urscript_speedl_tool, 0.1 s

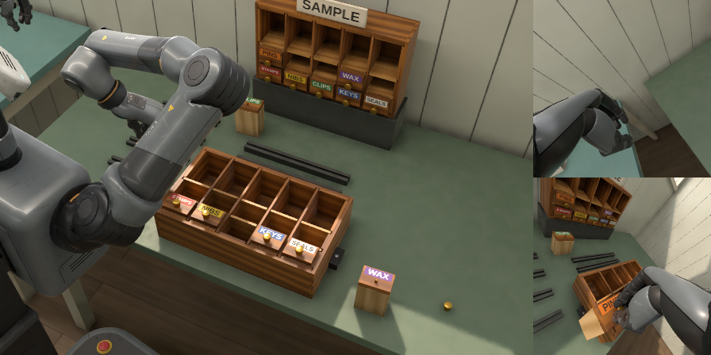R -253 914 969, -1 100 0, 100 1 1, 6, tips 17 30 123, 24 51 125, 6 55 125, -13 42 57. L -662 899 1405, 0 100 0, -34 0 -94, 20, tips 17 -29 124, 25 -65 125, 6 -65 124, -13 -40 66. Base. Camera 1164, 0 73 68, 100 0 0

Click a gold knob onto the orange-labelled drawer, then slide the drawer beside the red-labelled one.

speedl(in_tool([-0.078, 0.186, -0.023, -0.03, 0.01, -0.16]), a=5) # right
rq_move(255) # right
set_thumb([0.000, 0.000, 0.000]) # right
set_index([0.000, 0.000, 0.000]) # right
set_middle([0.000, 0.000, 0.000]) # right
set_ring([0.000, 0.000, 0.000]) # right
speedl(in_tool([0.000, 0.000, 0.000, 0.00, 0.00, 0.00]), a=5) # left
rq_move(201) # left
set_thumb([0.000, 0.000, 0.000]) # left
set_index([0.000, 0.000, 0.000]) # left
set_middle([0.000, 0.000, 0.000]) # left
set_ring([0.000, 0.000, 0.000]) # left
set_base([0.000, 0.000, 0.00])
